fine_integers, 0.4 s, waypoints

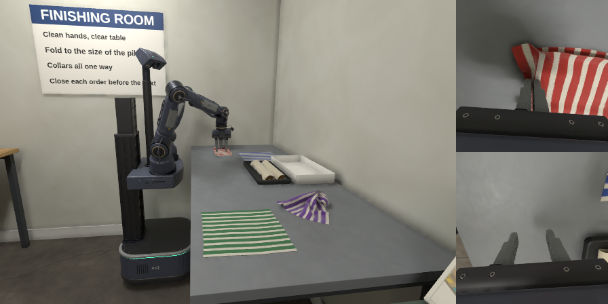R 412 -164 86, 0 0 -100, 100 0 0, 45. L 459 229 15, 0 0 -100, 0 -100 0, 2. Base. Camera 235 -1595 401, 15 96 -22, 99 -15 1
41247,-16417,8633,22159,22226,24,4499,45851,22892,1497,-31379,-26,37,213,0,0,0

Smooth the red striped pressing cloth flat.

41255,-16417,8635,22159,22226,22,4499,45744,21901,3737,-31341,-19,5,507,3,17,1
